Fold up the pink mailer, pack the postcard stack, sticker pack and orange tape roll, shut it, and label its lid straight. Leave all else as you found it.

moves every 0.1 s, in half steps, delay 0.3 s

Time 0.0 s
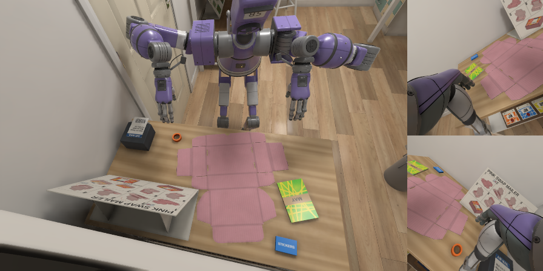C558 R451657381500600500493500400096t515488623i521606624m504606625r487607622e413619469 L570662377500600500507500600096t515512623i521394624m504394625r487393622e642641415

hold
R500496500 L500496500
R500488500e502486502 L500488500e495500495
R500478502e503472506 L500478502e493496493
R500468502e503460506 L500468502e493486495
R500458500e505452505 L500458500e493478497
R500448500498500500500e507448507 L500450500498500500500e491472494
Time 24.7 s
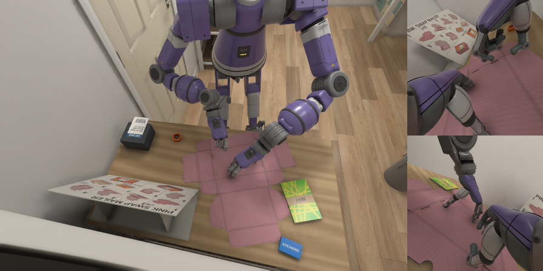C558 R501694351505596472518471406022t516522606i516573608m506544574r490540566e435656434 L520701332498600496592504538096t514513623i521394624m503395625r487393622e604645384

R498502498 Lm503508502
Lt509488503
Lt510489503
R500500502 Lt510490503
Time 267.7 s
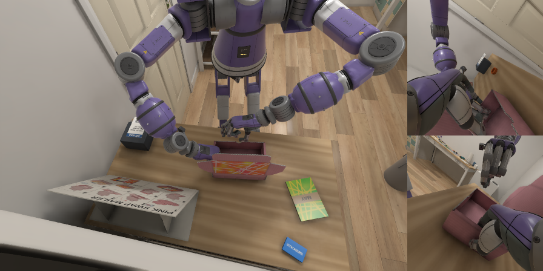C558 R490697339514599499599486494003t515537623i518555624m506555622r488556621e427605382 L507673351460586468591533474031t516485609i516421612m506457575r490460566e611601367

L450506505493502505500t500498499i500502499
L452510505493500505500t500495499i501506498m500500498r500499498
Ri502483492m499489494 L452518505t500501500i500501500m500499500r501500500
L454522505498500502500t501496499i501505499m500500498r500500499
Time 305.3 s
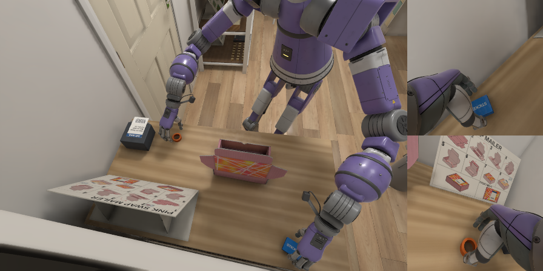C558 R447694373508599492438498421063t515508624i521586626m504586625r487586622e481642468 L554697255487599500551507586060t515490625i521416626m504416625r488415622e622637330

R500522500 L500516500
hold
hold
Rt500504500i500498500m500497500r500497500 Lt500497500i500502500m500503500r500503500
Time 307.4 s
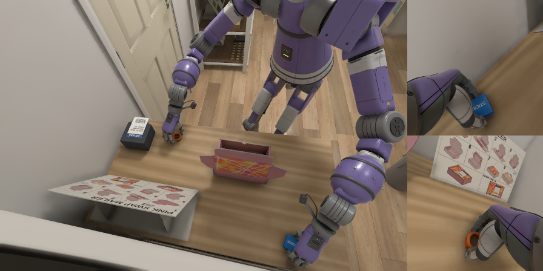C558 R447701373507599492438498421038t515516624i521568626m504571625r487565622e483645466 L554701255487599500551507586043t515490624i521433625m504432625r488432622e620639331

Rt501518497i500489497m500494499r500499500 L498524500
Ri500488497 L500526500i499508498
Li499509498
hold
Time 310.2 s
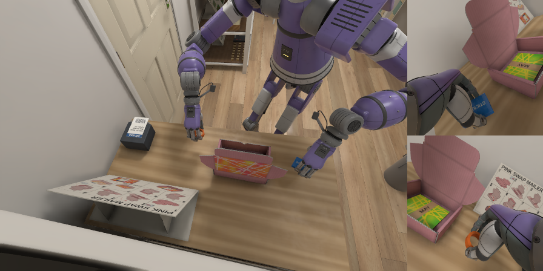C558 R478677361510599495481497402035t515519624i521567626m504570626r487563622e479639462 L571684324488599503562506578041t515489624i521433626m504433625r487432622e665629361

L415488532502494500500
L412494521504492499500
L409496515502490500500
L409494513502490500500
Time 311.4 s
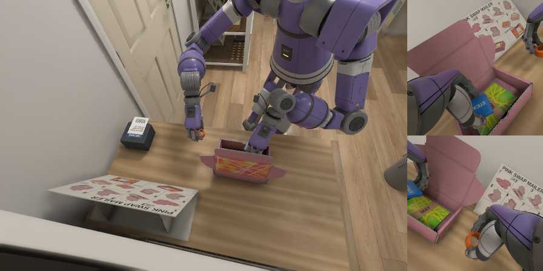C558 R478677361510599495481497402035t515519624i521567626m504570626r487563622e479639462 L529678340489599503553503585041t515489624i521433626m504433625r487432622e617661356

L489560465e514496497
L492572471e517498503
L495564487e514502510
Rt501517497i499489497m501494498 L499552496
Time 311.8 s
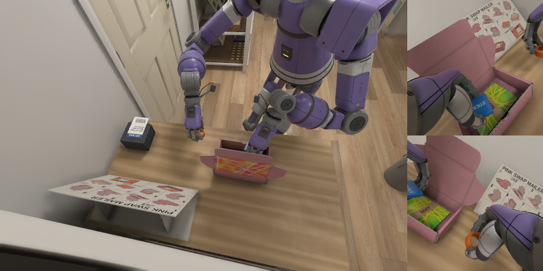C558 R478677361511599494481497402035t515519624i521567626m504570626r487563622e479639462 L528680339488599503553504585041t515489624i521433626m504433625r487432622e617661356

L500540500
L500530500
L500528500
L500518500
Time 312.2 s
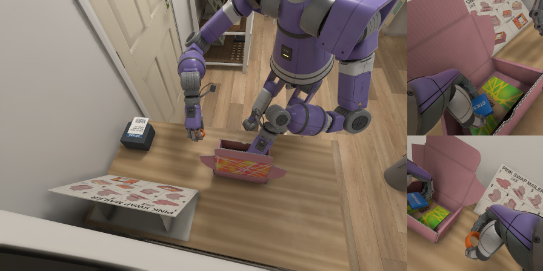C558 R478677361511599495481497402035t515519624i521567626m504570625r487563622e479639462 L527694335489599503553503585041t515489624i521433626m504433625r487432622e620661358

Lt500486499i500508498
Lt500495500i500503500m500501500r500501500
Lt500501500i500499500m500499500r500499500
Lt500501500i500498500m500498500r500498500
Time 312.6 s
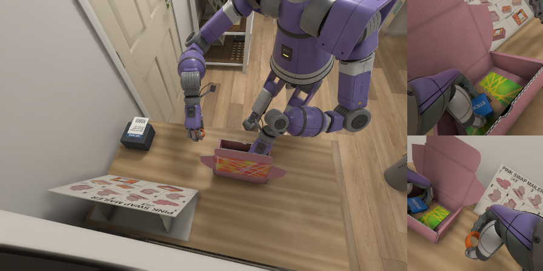C558 R478677361510599494481497402035t515518624i521567626m504570625r487563622e479639462 L527698335488599503553504585041t515489624i521433626m504433625r487432622e621662359

Lt500502500i500498500m500498500r500497500
L502504502t500502500i500498500m500497500r500497500
Lt500505500i500493500m500493500r500493500
Lt500509500i500485500m500486500r500488500
Lt500509500r500488500
Lt500508499i500493499
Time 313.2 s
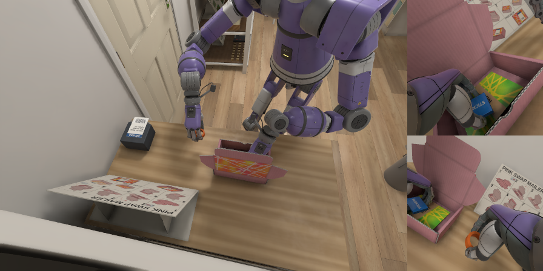C558 R478677361511599495481497402035t515518624i521567626m504570625r487563622e479639462 L527698335488599503553503585046t515491624i521430626m504429625r487429622e621662359

hold
hold
Lt500499500
Lt500494501
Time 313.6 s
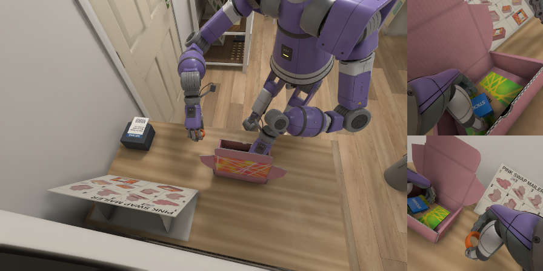C558 R478677361511599495481497402035t515518624i521567626m504570625r487563622e479639462 L527698335488599503553503585066t515497624i521417625m504416626r487416622e621662359

Lt500493501
L500498500t500493500
L500472500
L502442502t500499500
L513426504t500498500
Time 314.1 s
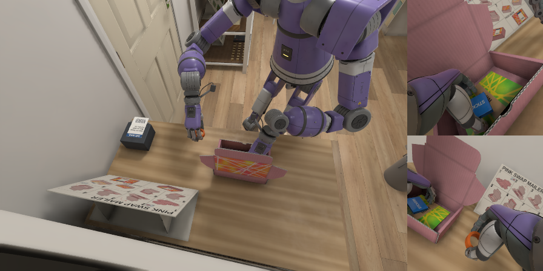C558 R478677361511599495481497402035t515518624i521567626m504570625r487563622e479639462 L527698335489599503553503585066t515497624i521417625m504416625r487416622e621662359

L528430507
L556444508500502500500e547476481
R506500497 L583462507500506500500e586460482
R527500483500496500500 L598480500500514500500e619436486
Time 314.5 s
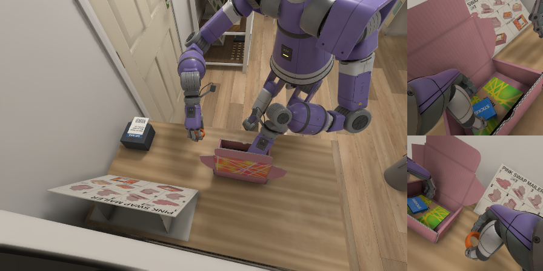C558 R478677361511599495481497402035t515518624i521567626m504570625r487563622e479639462 L528688335488599503553504585061t515492624i521417625m504416625r487416622e620661357

R553502466500494500500 L602492493498520500500e634410489
R563504458500492500500 L597500484498520500500
R565506457500492500500 L595504474500518500500
R563502458500492500500 L589504463500516500500
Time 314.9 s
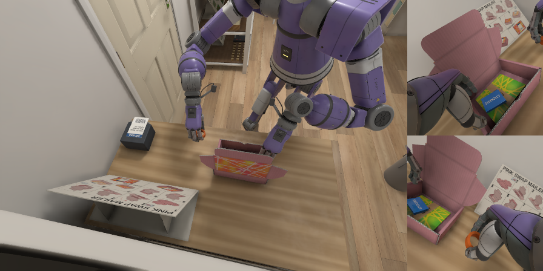C558 R481677359511599495483496402035t515518624i521567626m504570625r487563622e480641458 L546679336488599503558505581059t516490624i521417625m504416625r487416622e644648353

R565502457500494500500 L587506453500512500500
R565506455500494500500 L588508447500510500500
R561510458500492500500 L584508448500508500500
R550526464 L556504463
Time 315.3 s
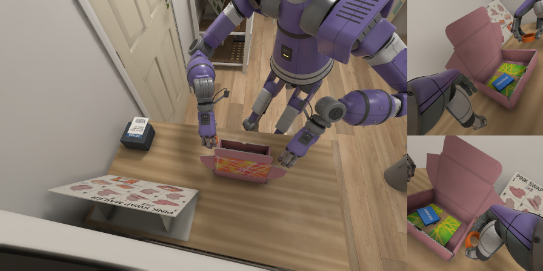C558 R495678350511599495488497401035t515518624i521567626m504570625r487563622e484643448 L565680330488599504568505573059t516490624i521417625m504416625r487416622e665624356

R537544471498496500500e523510473 L523500483498502498500
R523558479 L504500497
R510558486
R506554491
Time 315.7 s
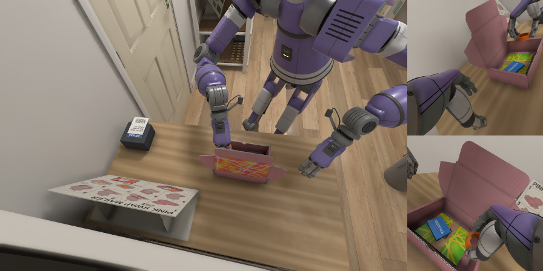C558 R507681342511599496492497400035t515518624i521567626m504570625r487563622e490646441 L579681322488599505572505569059t516490624i521417625m504416625r487416622e671615361

R505544493
R502534498
R500530500m500493497
R500520500
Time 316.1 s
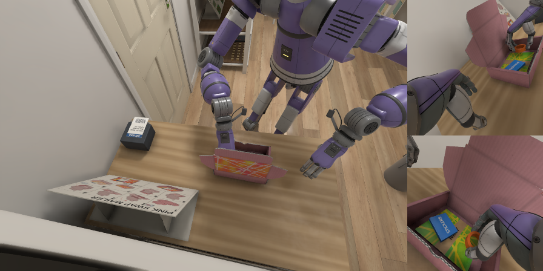C558 R509693339511599495493496400035t515518624i521567626m504570625r487563622e494648439 L579681322488599504572506569059t516490624i521417625m504416625r487416622e671615361

R500508500t500514498i500491498m500495498
Rt500505500i500497500m500498500
Rt500499500i500501500m500501501
Ri500501500r500502500
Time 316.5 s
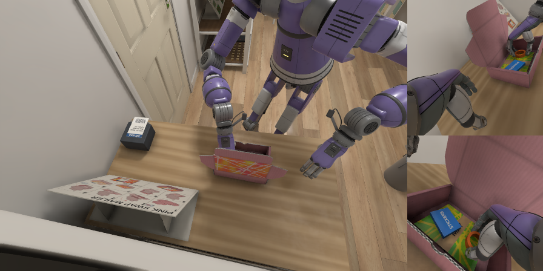C558 R510698339511599495493496400035t515518624i521567626m504570625r487563622e495650439 L579681322488599504572506569059t516490624i521417625m504416625r487416622e671615361

Rt500498500i500502500m500502500r500503500
Rt500497500i500502500m500502500r500503500
Rt500495500i500506500m500506500r500506500
Rt500489499i500513499m500510499r500511500
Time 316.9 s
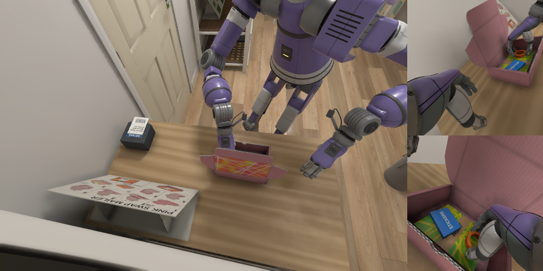C558 R510698339511599495493496400038t515517625i521569626m504571626r487564622e495650439 L579681322488599504572506569059t516490624i521417625m504416625r487416622e671615361

Rt500489499i500511499r500516500
Rt500490500r500512500
Rt500494500m500501500r500507500
Rt500497500
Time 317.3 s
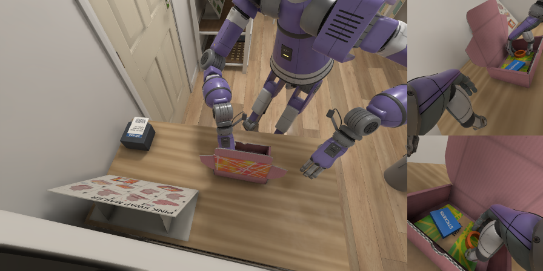C558 R510698339511599495493496400053t515511624i521579626m504580625r487573622e495650439 L579681322488599504572506569059t516490624i521417625m504416625r487416622e671615361

hold
Rt499500500
Rt500501500
R500498500t500502500
R500472500t500503500
R500440500500500500500
R501420506t500504500
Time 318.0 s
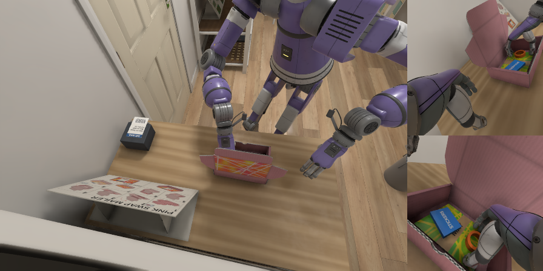C558 R510698339511599495493496400062t515505624i521583625m504582625r487583622e495650439 L579681322488599504572506569059t516490624i521417625m504416625r487416622e671615361

R503418516t500504500
R505420538
R503428560500502500500
R482448577496508499500e464492570
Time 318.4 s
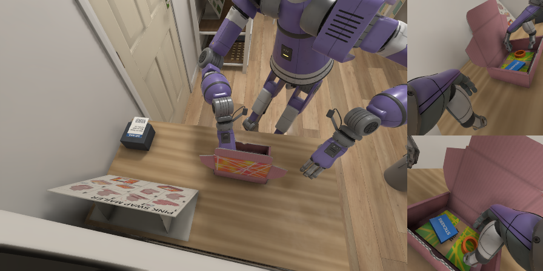C558 R510688339511599495493496400059t515508624i521583625m504582625r487583622e493647439 L579681322488599504572506569059t516490624i521417625m504416625r487416622e671615361

R457472585493512495500e467494594
R442484592491514496500
R440488591491514496500
R439492589491514496500
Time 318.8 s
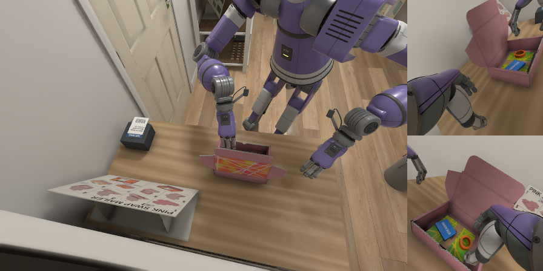C558 R509673350511599493490494401056t515511624i521583625m504582625r487583622e486645448 L579681322488599504572506569059t516490624i521417625m504416625r487416622e671615361

R443492584493514495500
R460494558495510497500
hold
hold
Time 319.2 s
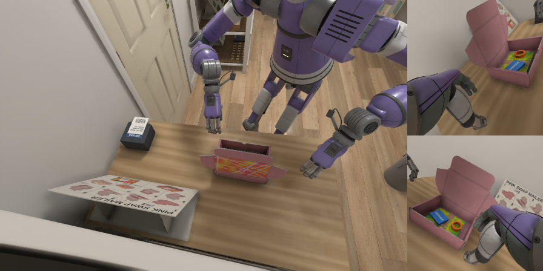C558 R495670371513598484479487403056t515511624i521583625m504582625r487583622e482642477 L579681322488599504572506569059t516490624i521417625m504416625r487416622e671615361

hold
R500500500
B500498506
B502494517
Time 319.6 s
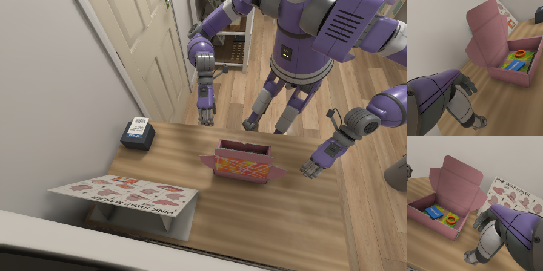C558 R492669376513598482476486404056t515511624i521583625m504582625r487583622e482641481 L579681321488599504572506569059t516490624i521417625m504416625r487416622e671615361

B503488531
B505484543
B506480555
B508476564
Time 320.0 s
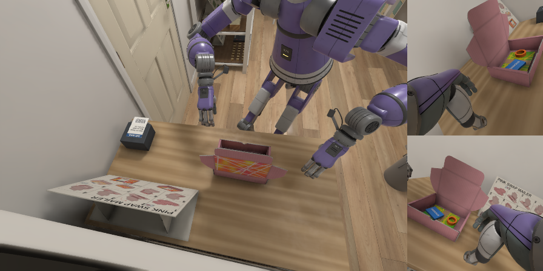C558 R493669374514598483479486403056t515511624i521583625m504582625r487583622e478641478 L582681322488599504570506571059t516490624i521417625m504416625r487416622e673615366

B509474571
B509473575
B510472578
B510471579
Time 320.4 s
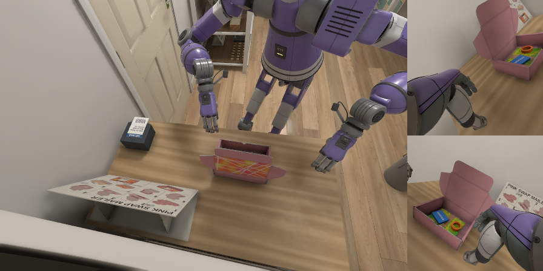C558 R496669365517598486495486401056t515511624i521583625m504582625r487583622e463641464 L593681329488599502557506582059t516490624i521417625m504416625r487416622e675615389

B509473574
B508474571
B507477563
B506481553
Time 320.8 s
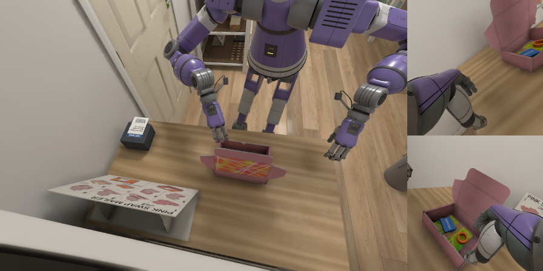C558 R503669354519598490517486402056t515511624i521583625m504582625r487583622e450641442 L606681340488599499537506593059t516490624i521417625m504416625r487416622e673615417

B505485542
B504489530
B502494517
hold
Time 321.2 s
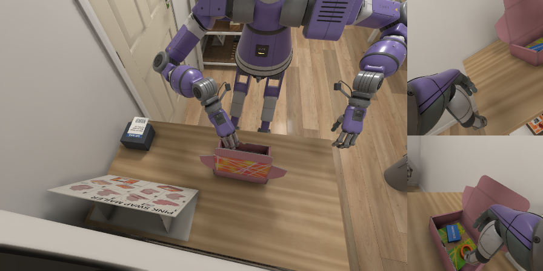C558 R511669346521598493534486407056t515511624i521583625m504582625r487583622e443641426 L614681351488599497521506598059t516490624i521417625m504416625r487416622e667615437

hold
hold
hold
hold
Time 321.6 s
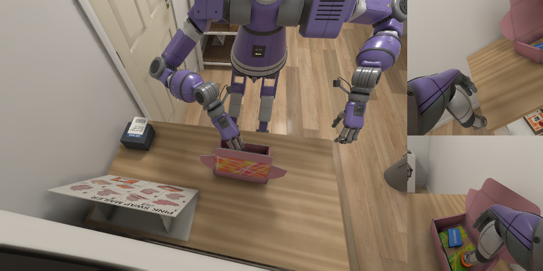C558 R513669345521598494538486409056t515511624i521583625m504582625r487583622e442641423 L616681354488599496516506599059t516490624i521417625m504416625r487416622e666615440

Lt499501501i500498501
Lt499505501i500494501m500497500r500498500
Lt500513501i500486501m500489501r500493501
Lt500517499i500485500m500483500r500487501
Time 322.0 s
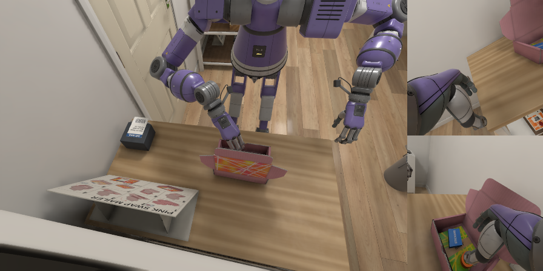C558 R513669345521598494538486409056t515511624i521583625m504582625r487583622e442641423 L616681354488599496516506598059t516490624i521417625m504416625r487416622e666615440

Lt501514498i500486498m500483499r500484500
Lt500510498i500492498m500488499
Lr500491499
hold
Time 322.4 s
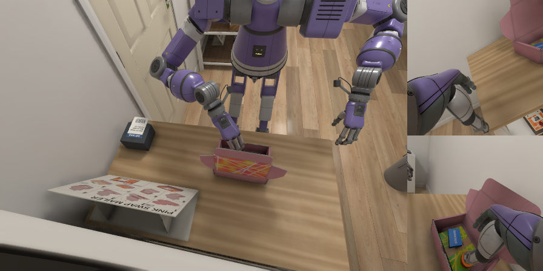C558 R513669345521598494538486409056t515511624i521583625m504582625r487583622e442641423 L616681354488599496516506599089t515505625i521400626m504402626r487406623e666615440

Lr500496499
R489492504501504494500 L490496492501500508500t500490501i500506501m500506500r500506500
R469476510505514481500 L473486475504500524500t500484501i500511501m500512500r500512500
R452466517507520470500 L460480461507502535500t500485501i500512501m500512500r500512500
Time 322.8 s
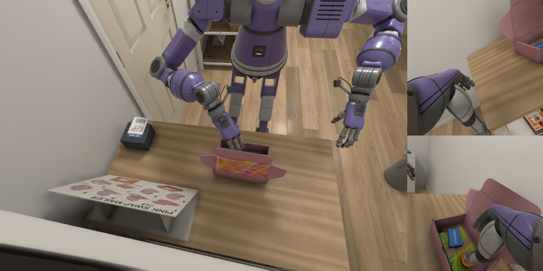C558 R513669345521598494538486409056t515511624i521583625m504582625r487583622e442641423 L616681354488599496516506599096t515512623i521394624m504394625r487394622e666615440

R446464518508522466500 L456480459509502537500t500487500i500511500m500512500r500511500
R448464518508522466500 L456480459509502537500t500487500i500511500m500512500r500511500
R446462518508522466500 L454480460507502539500t500486500i500511500m500512500r500512500
R448464518508522468500 L456480459507502539500t500487500i500511500m500512500r500512500
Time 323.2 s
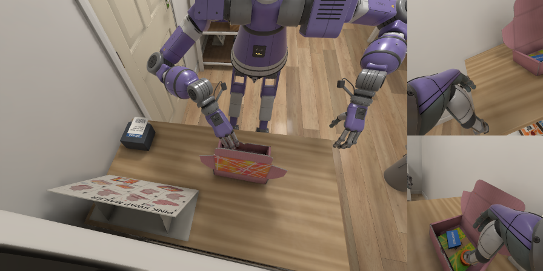C558 R506664347535594494526485405056t515511624i521583625m504582625r487583622e436637432 L609678348471596500516505599076t515497624i521407626m504406625r487406622e668612430

R450464517506520468500 L456482461509500539500t500490500i500511500m500512500r500512500
R456466512507520470500 L458482463509500535500t500498500i500511500m500511500r500507500e496476434
R465470500505518475500 L465486468506500529500t500499500i500506500m500505500r500506500e491500453
R472474491506516477500 L470486469505500528500t500499500m500501500
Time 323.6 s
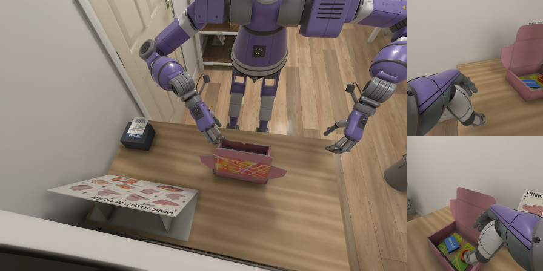C558 R496656351555583492507486401056t515511624i521583625m504582625r487583622e429628444 L599673340446584506517504599045t515481624i521421626m504421625r487421622e669605415

R477472476506514477500 L472488471505500528500t501489498i500505499m500502499
R485468452506514477500 L468486469506500529500t500498500i500501500m500501500
R493464432506514477500 L462486469506500531500t500495499i500504499m500503499
R502460414505516475500 L456484463509500535500t499504501i500498500m500500501
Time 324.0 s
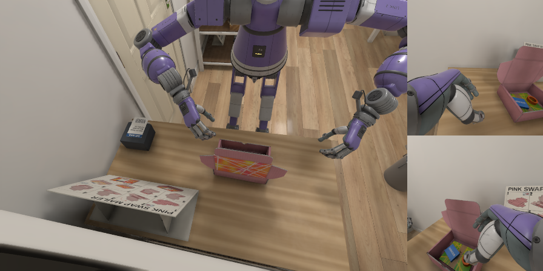C558 R490649350568572488492490401056t515511624i521583625m504582625r487583622e427624448 L591670333429570510516502599034t515478624i521429626m504428625r487428622e667608408

R511460408506518477500 L454482460509500537500
R544470420503514483500 L449482459507502539500
R581484442500508490500 L449482459507502539500
R603494462499504496500 L452484460507500537500
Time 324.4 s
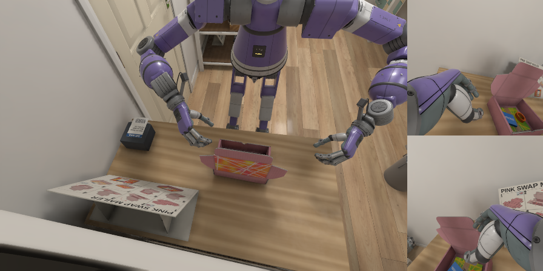C558 R489642338577561484482496402056t515511624i521583625m504582625r487583622e430630439 L584667328417554513516501599027t515473624i521432625m504430625r487429622e663621407

R613498471 L451484458507500537500m500500499
R611500475 L442486452506500533500
R613500475 L431488446507500527500e431542448
R611500475 L425492459e447524455
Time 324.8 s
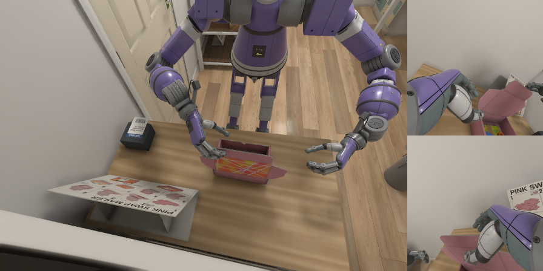C558 R503638324582554480476500403056t515511624i521583625m504582625r487583622e440638422 L573662319405528517518501598032t515476624i521430625m504429626r487429622e651640402

R605500476 L426498483501498504500e462514471
R572498484 L425500504e473510485
L428500516e480508490
R500500500 L428500520e482508491
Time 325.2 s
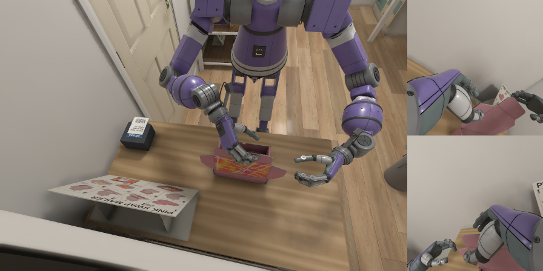C558 R527638319581554479475500403056t515511624i521583625m504582625r487583622e454645409 L559659309402509518518500598032t515476625i521430625m504430625r487429622e638649393

L428500520e482508489
L456500512
L485500505
L500500500
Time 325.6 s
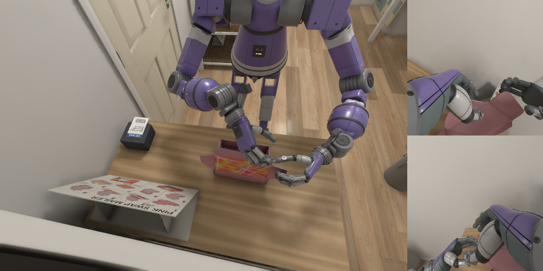C558 R536637317581554479475500403056t515511624i521583625m504582625r487583622e461646404 L541659312402509518518500598032t515476625i521430625m504429625r487429622e631652389

Lt500497500i500501500m500501500r500503500
Lt500494500i500504500m500504500r500506500
hold
Lt500495500i500504500m500504500r500506500
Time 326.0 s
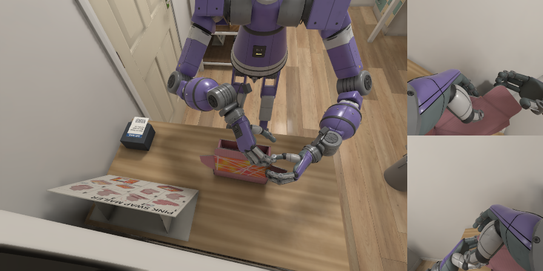C558 R536637317581554479475500403056t515511624i521583625m504582625r487583622e461646404 L537659313402509517517500598032t515476625i521430625m504429625r487429622e631652389

Lt500496500i500504500m500504500r500506500
Lt500496500i500504500m500504500r500506500
Lt500495500i500504500m500504500r500506500
Lt500495500i500504500m500504500r500506500
